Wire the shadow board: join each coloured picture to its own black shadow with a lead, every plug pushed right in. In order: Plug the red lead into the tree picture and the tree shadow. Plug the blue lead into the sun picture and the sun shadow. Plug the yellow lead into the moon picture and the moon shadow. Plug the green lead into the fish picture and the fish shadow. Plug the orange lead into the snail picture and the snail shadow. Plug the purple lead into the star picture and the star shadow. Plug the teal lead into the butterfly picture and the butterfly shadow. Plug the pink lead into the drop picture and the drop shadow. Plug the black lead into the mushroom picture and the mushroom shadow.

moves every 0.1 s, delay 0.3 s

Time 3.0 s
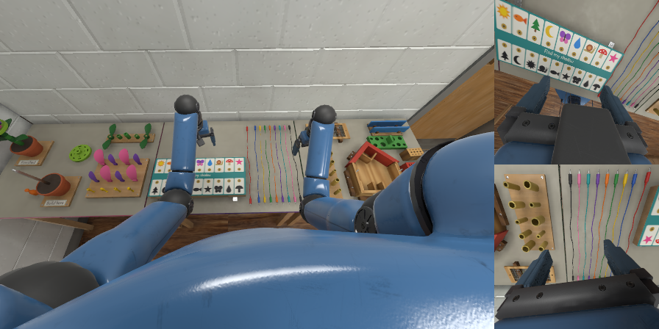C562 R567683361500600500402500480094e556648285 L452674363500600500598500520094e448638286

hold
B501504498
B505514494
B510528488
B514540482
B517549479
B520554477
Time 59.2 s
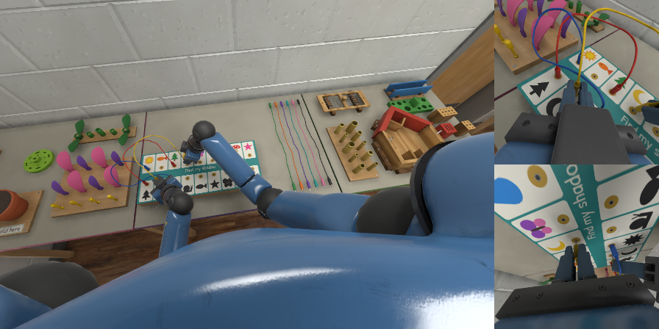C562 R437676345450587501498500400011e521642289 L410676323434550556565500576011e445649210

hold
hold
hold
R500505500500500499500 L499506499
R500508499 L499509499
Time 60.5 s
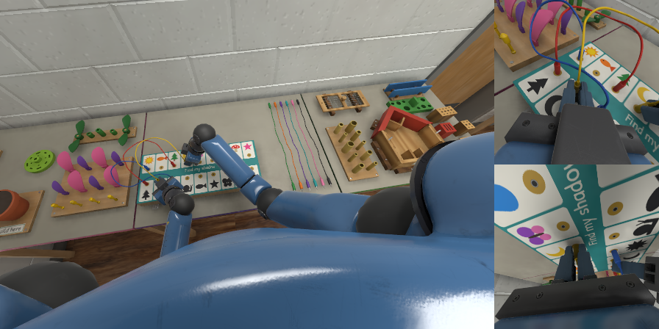C562 R435680346450587501498501400011e520642290 L409679324434550556565500576011e444649211

R500507499499500498500 L498507499498500498500
R501502500499500499500 L499502499499500499500
R500499501499500500500 L500500499500500500500
R500497501 L500498499
hold
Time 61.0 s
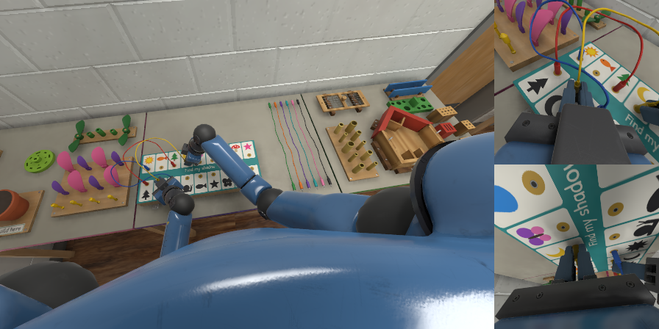C562 R436680345450587501498501400011e520642289 L410679324434550557565500576011e444649211

R500497501501500501500 L500497499
hold
hold
R500499499500500500500 L500499499500500500500
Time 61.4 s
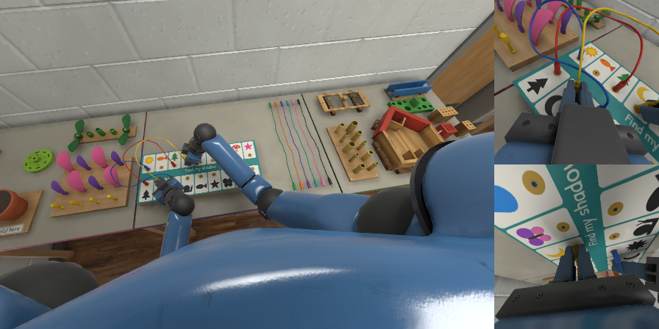C562 R437680345450587500498499400011e521642288 L411679323435550557565500576011e445649209

hold
hold
hold
hold
hold
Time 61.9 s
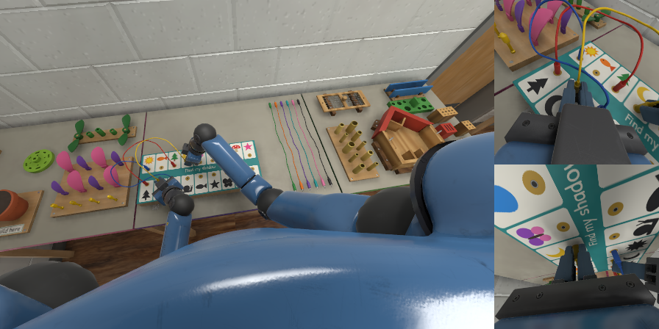C562 R437680345450587500499499400011e521642288 L411679323435551556565500576011e445649209

hold
hold
R500499500500500500512 L500499500500500500512
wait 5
R501499500 L501500499
R504490500501500501500 L504494496501500501500
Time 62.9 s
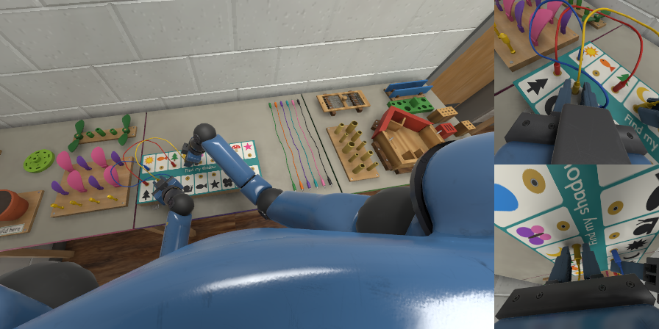C562 R436680345450587500499500400023e521642289 L410679323435551556565500576022e445649210

R507481500 L508486493
R511473500 L512475489
R512469502500499500500 L517468489500502501500
R511472510502493499500 L526474496501508504500
R510478520505487499500 L535485502502513505500
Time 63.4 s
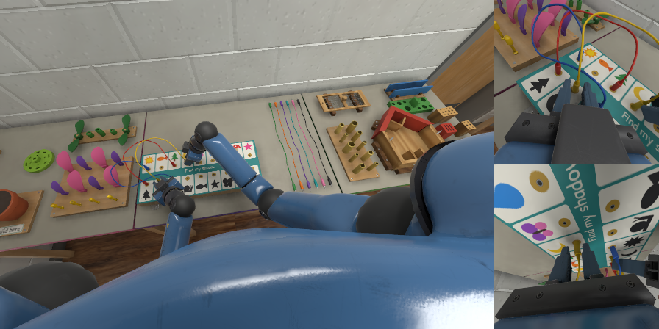C562 R438675345449586501499500400023e522642288 L412676321434550557565499576023e443648208

R512483529507484499500 L545492503502516503500
R517487535508483498500 L554496501499516499500
R522493539508482498500 L560502498496515494500
R526498540508482499500 L563508497493513489500
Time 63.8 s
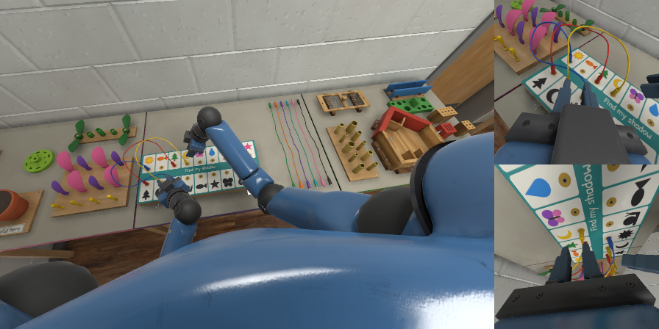C562 R443663350450587499509504400023e521640293 L424665319439546565573501568023e437647205

R529502540509483499500 L563513497490510486500
R531504540508484499500 L563515497487508485500
R532505539507484499500 L562514498484506484500
R533505538508484499500 L561511500482505483500
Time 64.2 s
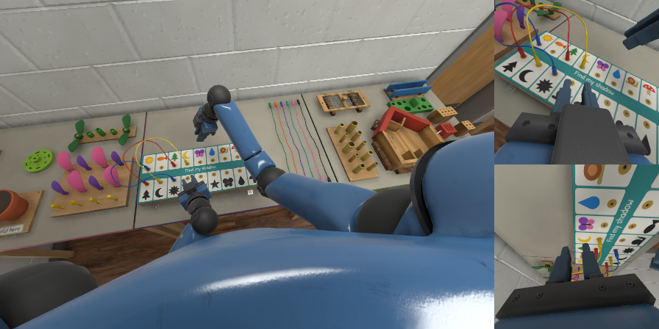C562 R453660366452588497535516408023e522634305 L449665318459553574586498550023e428647210

R534505538508484499500 L560508501480504483500
R535505537507484499500 L559506501478504484500
R536505536507485499500 L557504501477504484500
R536505535508485498500 L555503501476504484500
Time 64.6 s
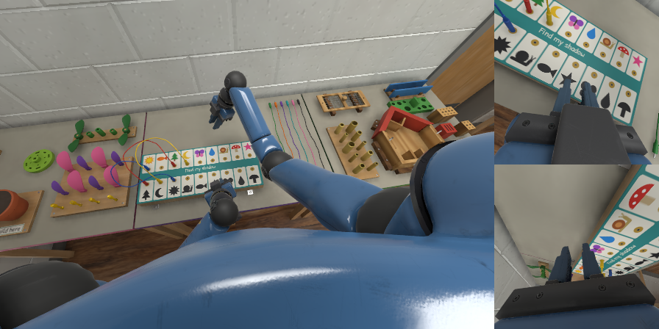C562 R467662383455589495557525422023e525627315 L476671317480576562589487544023e436652225

R535504534509485498500 L554502500475505484500
R535504533509486498500 L554503500475505485500
R535504532510486496500 L553507500475505488500
R534504531511486495500 L550511500474505491500
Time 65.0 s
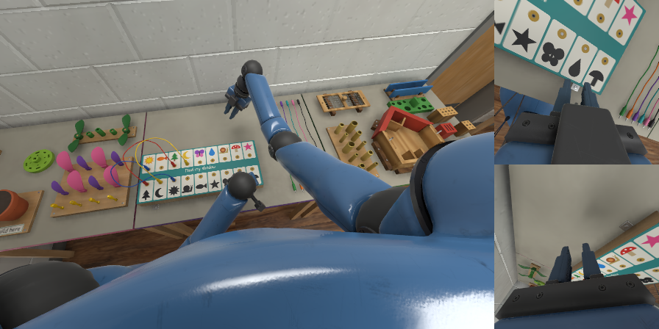C562 R482665400457590494574531441023e530617327 L501673317503594534588481544023e452652243

R531503528511487494500 L542516501475505495500
R526503523510489494500 L531519501478504499500
R520502517509492494500 L522517501482503501500
R514501512507494495500 L515513500487503502500
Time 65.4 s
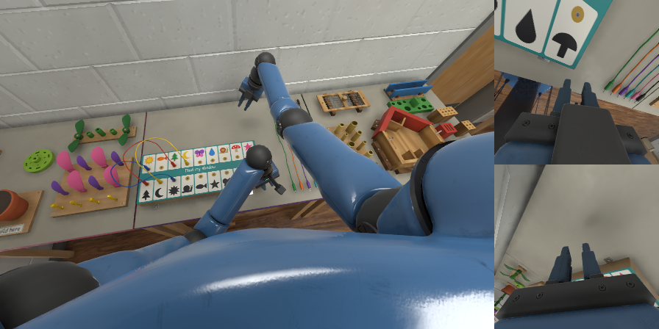C562 R498667414463593499587534464023e535604337 L524676317521598495588483544023e465647260

R509501508504496497500 L509508499491502502500
R506499506503498498500 L505504499495501502500
L502502500498500501500
hold
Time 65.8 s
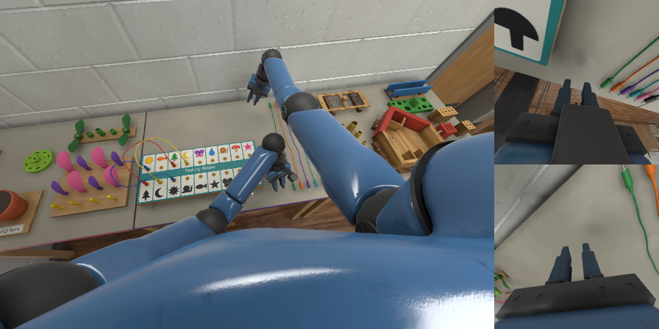C562 R507668422470595506593531481023e538596341 L535684317519593468591496542023e475640273

hold
hold
hold
hold
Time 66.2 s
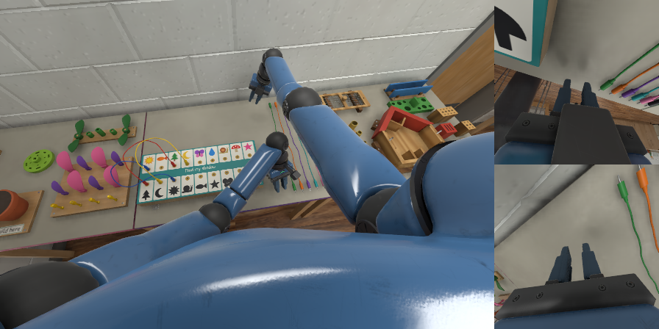C562 R509668424472596508594529483023e538594342 L536685316517591463591500541023e477637276

R500500499
hold
hold
R500500500
hold
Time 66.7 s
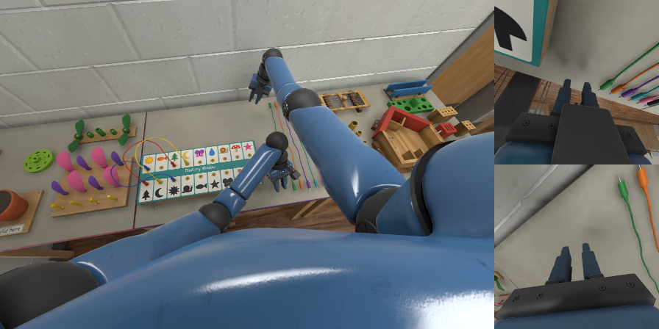C562 R509668424472596508594529483023e538595342 L536685316517591463591500541023e477638275

hold
B503496495
B508486483
B514477471
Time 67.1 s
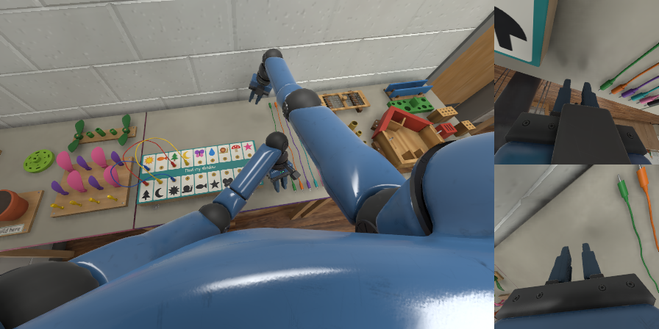C562 R509668424472596508594529483023e538595342 L536685316517591463591500541023e477638275

B515474468
B512481477
hold
hold
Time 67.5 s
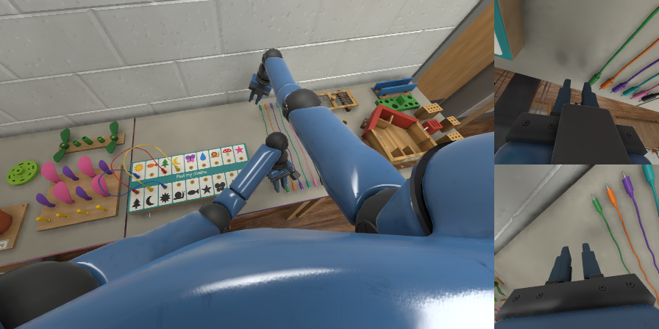C562 R509667424472596508594529483023e536595342 L537685317517591463591499541023e476638275

hold
hold
hold
hold
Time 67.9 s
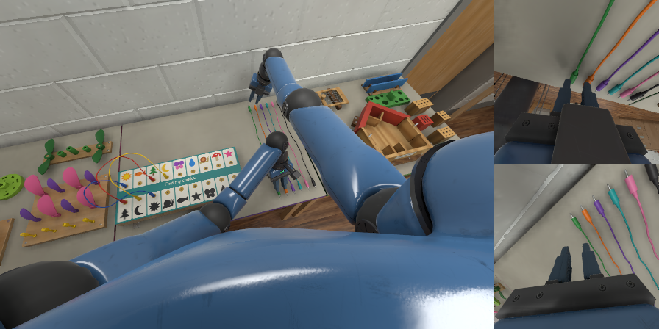C563 R509668423471595508594530483023e538595342 L536685316517591463591500541023e477637275

hold
hold
hold
hold
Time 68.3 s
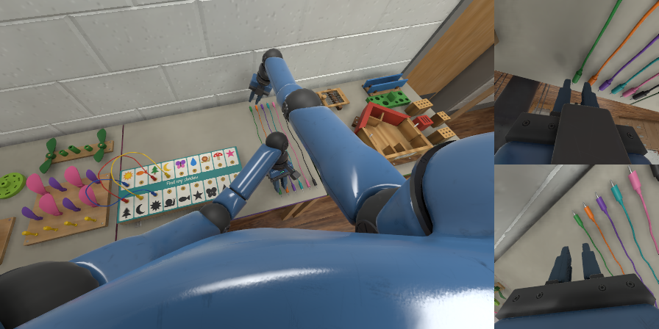C562 R509668423472596508594529483023e537595341 L536685316517591463591500541023e477638275

L500505500497500499500
L500511500494500497500
L500512500494500497500
L499510500496500498500
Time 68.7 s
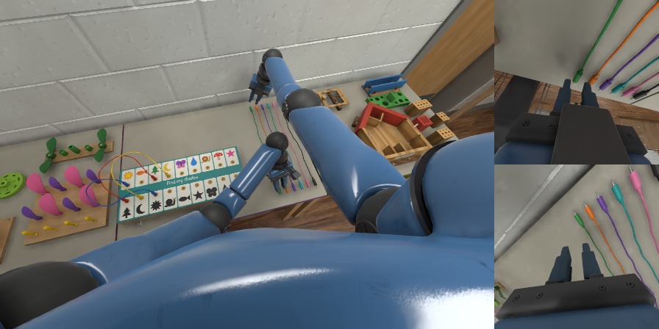C562 R509668424472596508594529483023e538595342 L537686317517591463591500541023e478638276

L499508499497500499500
L500506499499500499477
hold
L500501500500500500500
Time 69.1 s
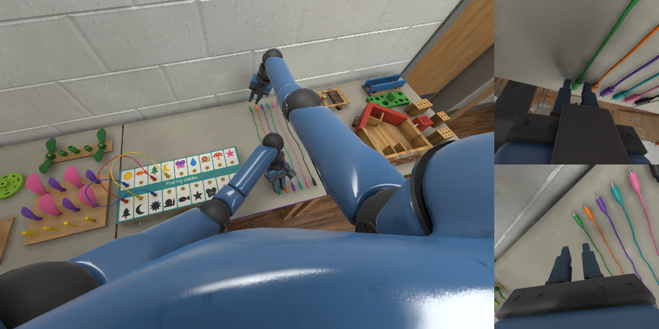C562 R509668423472596508594529483023e538595341 L536691316520587455591500541023e477636278

hold
hold
hold
L500500500
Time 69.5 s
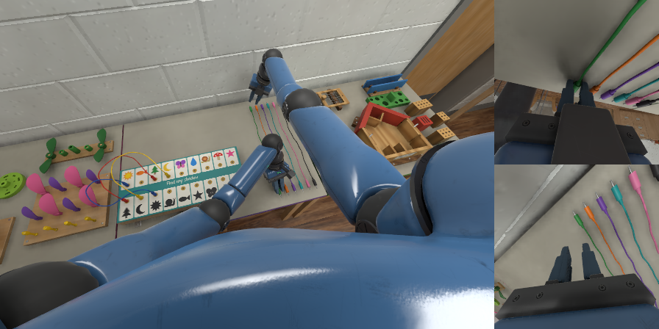C562 R509668424472596508594529483023e538595342 L536692316521587455591500541012e477636278

R500501502502500500500 L498496500502501499500
R500502505504500499500 L496491501504502498500
R500504507506499498500 L492486501508502497500
R500506510509499497500 L487483501511503496500
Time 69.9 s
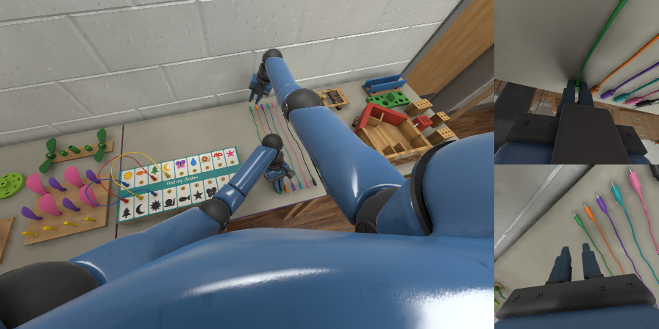C562 R509668424472595509594530483023e538595342 L536691316521587455591500541011e477636278

R499510513512499496500 L480483500515505496500
R498510516516498495500 L476483500519507496500
R498512516519498494500 L472484500522508498500
R498513515521498494500 L470485502524509500500
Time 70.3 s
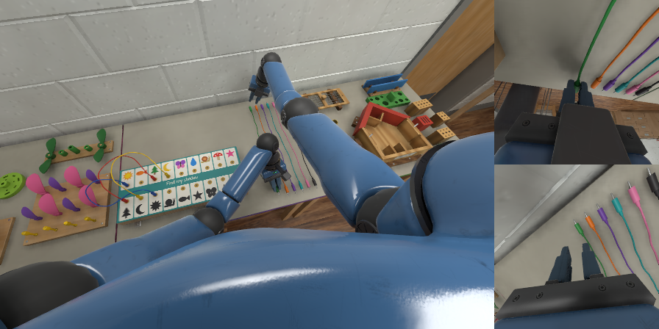C562 R509671427475595519595528487023e537600339 L531685317524591467593489536011e472641273

R497512512523497493500 L472486505526510503500
R497511509523497493500 L474487508526510505500
R497510506523497494500 L475488509525510507500
R497508503522497494500 L476488511525509508500
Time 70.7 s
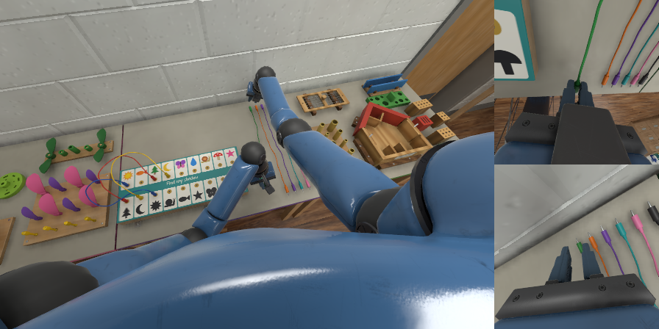C562 R508676434482587545598521498023e536612332 L519678318524597497596477518011e463648260

R498507499521497494500 L479487512524509508500
R498505496519496495500 L482487511522508508500
R498505494516496496500 L486489509518507507500
R499504494513497497500 L489491507514506506500
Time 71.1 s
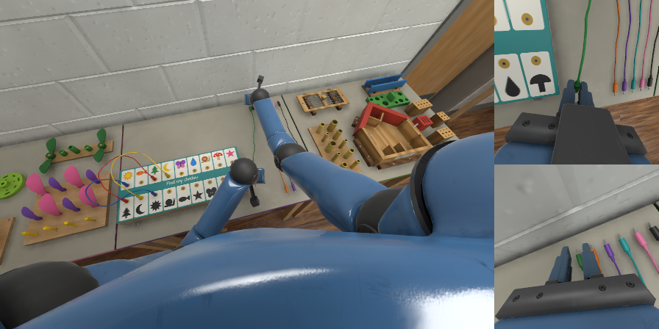C562 R507680437487569571599510508023e535626320 L508672322516593532599485495011e455652248

R499505495508498498500 L493493506510504504500
R499505496505498499500 L496496504507502503500
R500503498 L498498502
hold
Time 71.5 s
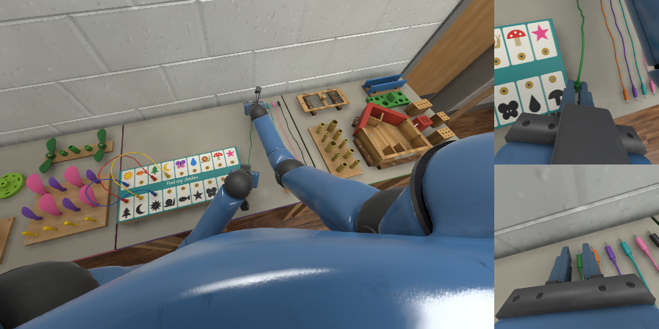C562 R506682434487553584599502515023e536634310 L502668326511584553598498483011e449653240

hold
hold
hold
hold
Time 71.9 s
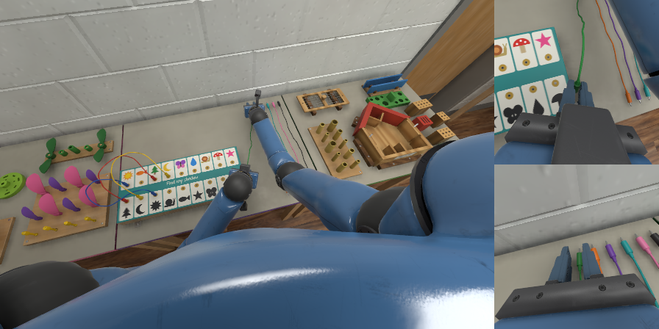C562 R506683433486550585599501516023e536636309 L501667327510582557598500482011e448653238

R501500501
hold
hold
hold
R500506498500503499500
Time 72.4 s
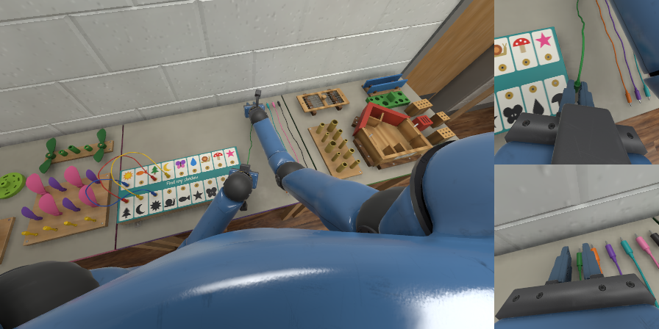C562 R506684434486550585599501516023e536636309 L501667327510582556598500482011e448653238

R500512497500505499500
R499513498501505500500
R500511499501504500500
R500509499
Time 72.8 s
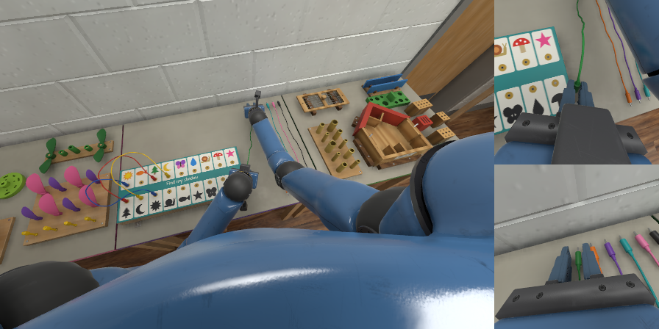C562 R506685434488550586599500514023e536635309 L501667327510582556598500482011e448653238

R500505500500501500477
R500503500
hold
L500500500
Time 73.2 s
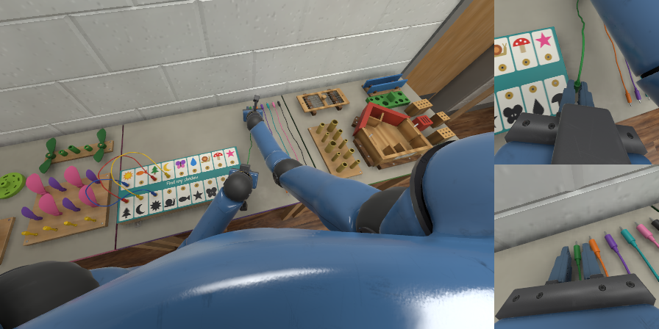C562 R506690433493550587600500509023e534634310 L501667327510582556598500482011e448653238

hold
hold
R500500500499500500500
R497497499498502501500 L497498499502499498500
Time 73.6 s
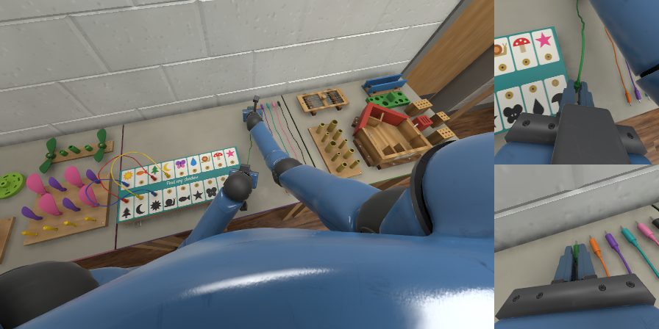C562 R506690433493549587600500508011e534634311 L501667327510582556598500482011e448653239

R492492497496504501500 L494497497504498497500
R483486493494507502500 L490495495507496495500
R477482489491510504500 L488493495509494494500
R470478483489512505500 L486491495511492492500
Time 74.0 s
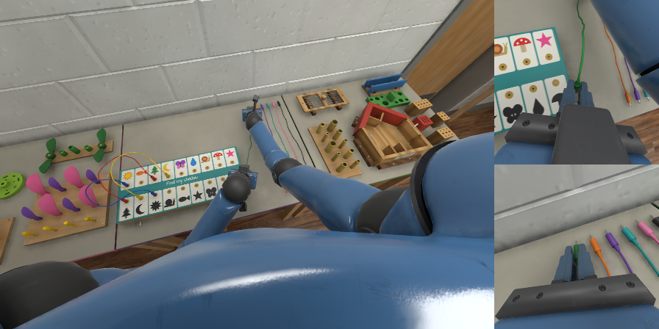C562 R505690432494551586600501506011e533634311 L500667326511581558598499483011e447653237

R465475478487513506500 L485490495512491491500
R461472474486514506500 L484488496513491490500
R458470470485515507500 L483487497514490490500
R456469466485515507500 L483486498513490490500
